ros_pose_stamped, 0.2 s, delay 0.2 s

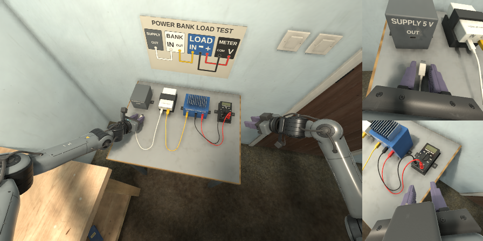R 566 -333 152, 51 36 -78, 57 -82 -1, 36. L 659 244 23, 73 -29 -62, -37 -93 0, 31. Base. Head 0 62. Camera 224 0 808, 47 0 -88, 0 -100 0
right_pose: {position: {x: 0.5657, y: -0.3329, z: 0.1518}, orientation: {x: -0.900, y: -0.282, z: -0.316, w: 0.102}}
right_gripper: {position: 0.0358}
left_pose: {position: {x: 0.6594, y: 0.2439, z: 0.0225}, orientation: {x: 0.883, y: -0.168, z: 0.430, w: 0.083}}
left_gripper: {position: 0.0308}
base: {forward: 0.0000, left: 0.0000, turn_left: 0.000}
head: {pan: 0.002, tilt: 1.084}

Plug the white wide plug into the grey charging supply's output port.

right_pose: {position: {x: 0.5658, y: -0.3329, z: 0.1518}, orientation: {x: -0.900, y: -0.282, z: -0.316, w: 0.102}}
left_pose: {position: {x: 0.6602, y: 0.2428, z: 0.0191}, orientation: {x: 0.883, y: -0.168, z: 0.430, w: 0.082}}
left_gripper: {position: 0.0000}
base: {forward: -0.0001, left: 0.0000, turn_left: 0.000}
